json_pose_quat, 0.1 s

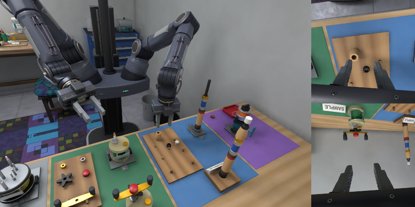R 598 -113 252, 83 43 -34, -46 89 0, 42. L 541 161 97, 0 0 -100, 12 99 0, 43. Base. Camera 1049 -100 583, -77 32 -56, 35 93 6
{"right": {"position": [0.598, -0.113, 0.252], "rotation": [0.558, -0.193, 0.796, 0.137], "gripper": 0.042}, "left": {"position": [0.541, 0.161, 0.097], "rotation": [0.001, -0.060, -0.998, -0.002], "gripper": 0.043}, "base": [0.000, 0.000, 0.000]}

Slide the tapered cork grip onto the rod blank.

{"right": {"position": [0.598, -0.113, 0.253], "rotation": [0.558, -0.193, 0.796, 0.136]}, "left": {"position": [0.539, 0.144, 0.079], "rotation": [-0.003, -0.007, -1.000, 0.000]}}
